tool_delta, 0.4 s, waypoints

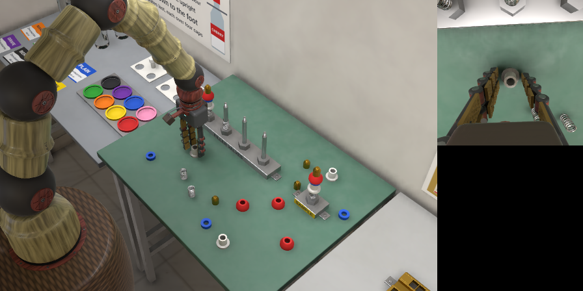R -104 1170 1107, 0 100 0, 64 0 -76, 43. Base. Camera 1203, -2 73 69, 100 3 0

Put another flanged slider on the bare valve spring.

R499501503500501500457
